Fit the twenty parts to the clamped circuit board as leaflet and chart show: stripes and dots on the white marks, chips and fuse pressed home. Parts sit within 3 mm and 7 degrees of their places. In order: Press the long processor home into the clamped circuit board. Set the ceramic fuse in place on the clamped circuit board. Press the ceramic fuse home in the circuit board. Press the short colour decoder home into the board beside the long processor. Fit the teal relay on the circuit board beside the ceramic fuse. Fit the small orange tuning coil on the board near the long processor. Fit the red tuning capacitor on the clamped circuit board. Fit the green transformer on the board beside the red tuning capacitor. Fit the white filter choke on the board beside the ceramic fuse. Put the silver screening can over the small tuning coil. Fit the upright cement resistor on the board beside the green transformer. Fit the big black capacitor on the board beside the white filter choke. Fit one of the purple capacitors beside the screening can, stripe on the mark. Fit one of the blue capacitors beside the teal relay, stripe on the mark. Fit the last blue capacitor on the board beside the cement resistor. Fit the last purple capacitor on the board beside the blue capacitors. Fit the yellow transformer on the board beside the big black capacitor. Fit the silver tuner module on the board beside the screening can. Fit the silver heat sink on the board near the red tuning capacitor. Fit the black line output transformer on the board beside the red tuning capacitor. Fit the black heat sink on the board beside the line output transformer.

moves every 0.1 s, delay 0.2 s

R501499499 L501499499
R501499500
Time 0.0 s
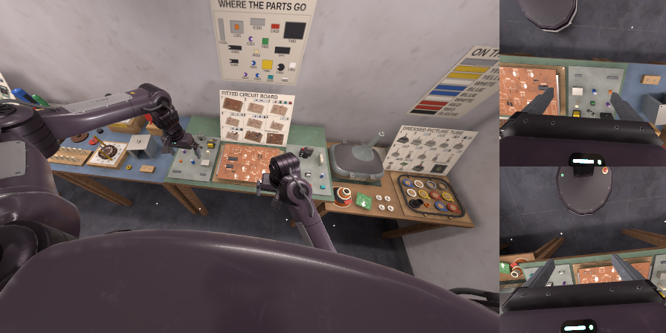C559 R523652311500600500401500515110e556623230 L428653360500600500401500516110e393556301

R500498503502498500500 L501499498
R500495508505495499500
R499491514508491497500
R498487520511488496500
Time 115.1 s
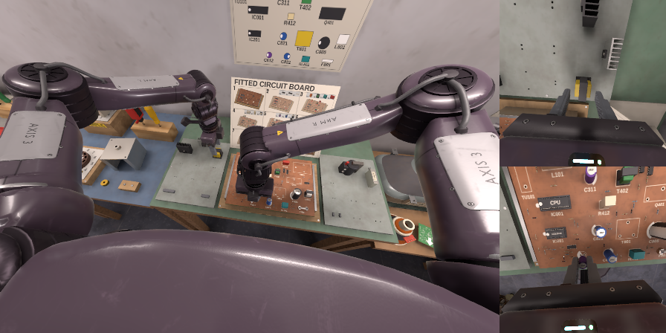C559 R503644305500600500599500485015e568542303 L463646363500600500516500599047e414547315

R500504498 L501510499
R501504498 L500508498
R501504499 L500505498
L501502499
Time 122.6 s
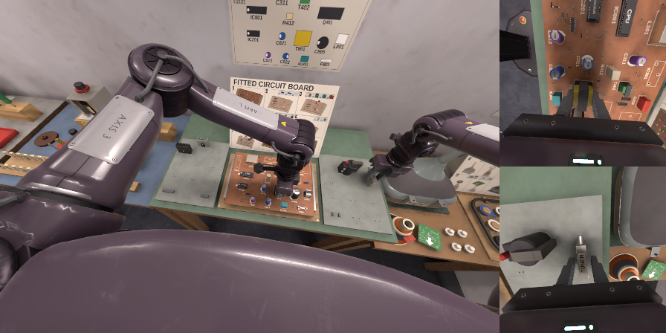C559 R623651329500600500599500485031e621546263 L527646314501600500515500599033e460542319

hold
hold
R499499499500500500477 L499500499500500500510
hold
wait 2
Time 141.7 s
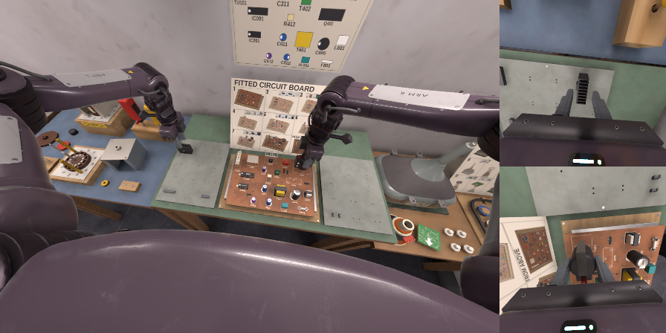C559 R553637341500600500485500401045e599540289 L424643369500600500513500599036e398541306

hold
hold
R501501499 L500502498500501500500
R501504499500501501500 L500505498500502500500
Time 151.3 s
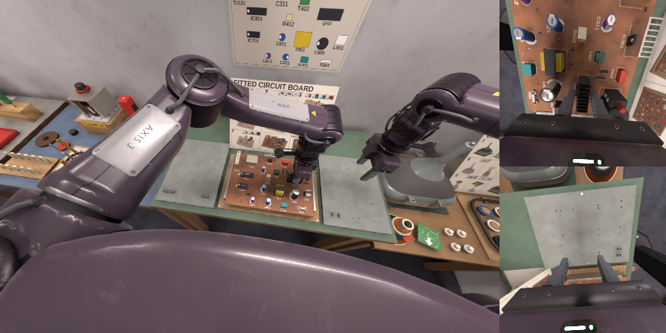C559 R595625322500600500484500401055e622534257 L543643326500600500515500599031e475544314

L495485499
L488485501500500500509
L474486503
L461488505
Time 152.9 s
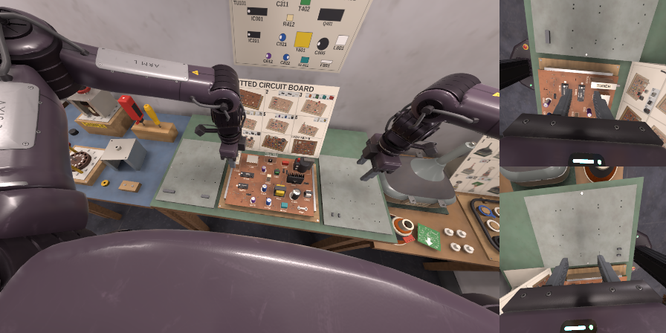C559 R596625322500600500484500401055e623534257 L482627335500600500515500599040e416530314

L450498507e467503479
L454498506e472503480
L462498504e479501483
L473498503
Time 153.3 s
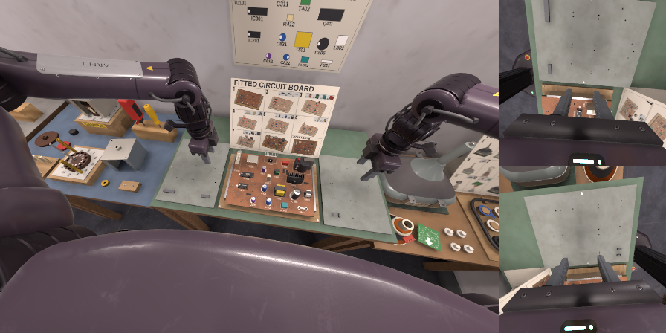C559 R596625322500600500484500401055e623534257 L457626339500600500515500599040e396530302

L485498501
L493498501
hold
hold
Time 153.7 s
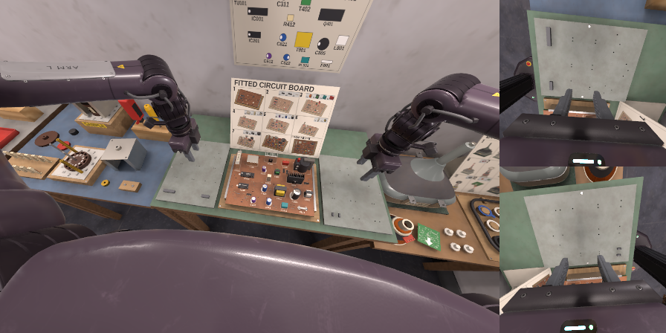C559 R596625322500600500484500401055e623534257 L447625341500600500515500599040e392531298

hold
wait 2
L501499498
hold
hold
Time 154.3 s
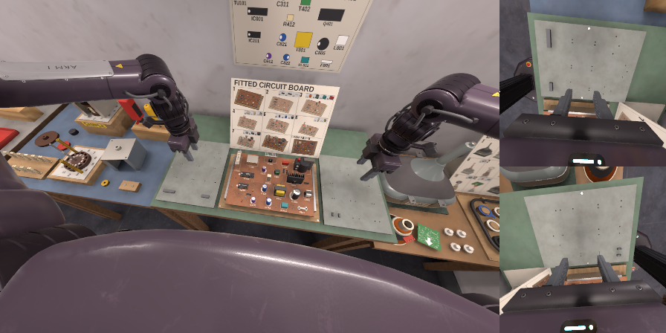C559 R596625322500600500484500401055e623534257 L447625341500600500515500599040e391531298

L500500499
hold
hold
hold
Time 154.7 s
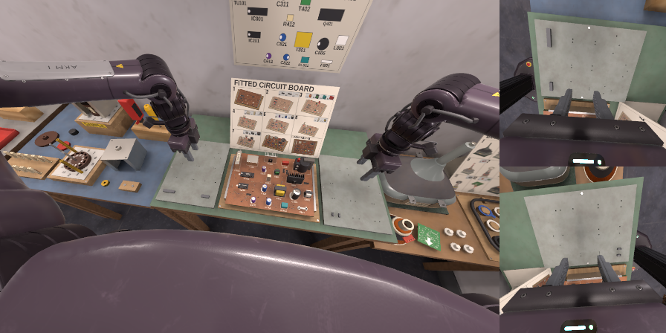C559 R596625322500600500484500401055e623534257 L447625341500600500515500599040e392531298

hold
hold
hold
hold
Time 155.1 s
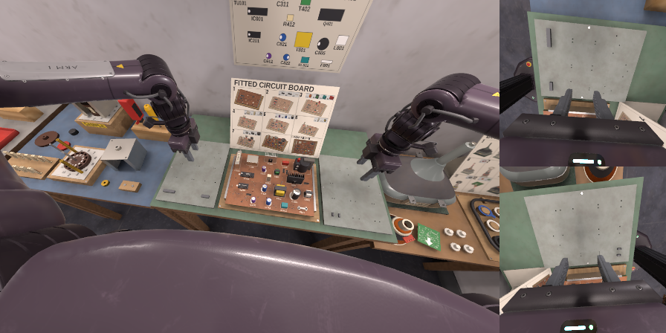C559 R596625322500600500484500401055e623534257 L447625341500600500515500599040e392531298

hold
hold
hold
hold
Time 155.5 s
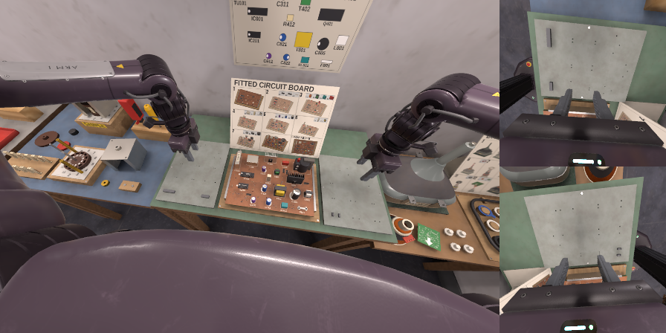C559 R596625322500600500484500401055e623534257 L447625341500600500515500599040e392531298

done
